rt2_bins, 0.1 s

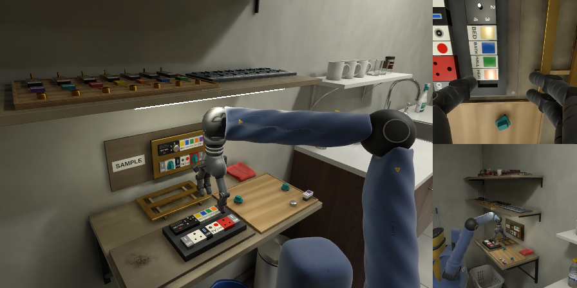R 564 100 78, 3 1 -100, 92 39 3, 80, tips 0 -56 178, 15 47 178, -15 47 178. Base. Camera -209 233 602, 91 -17 -38, -17 -98 2

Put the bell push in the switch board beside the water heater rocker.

0 130 114 128 128 129 144 131 128 128 128 128 128 128 128 128 128 128 128 128
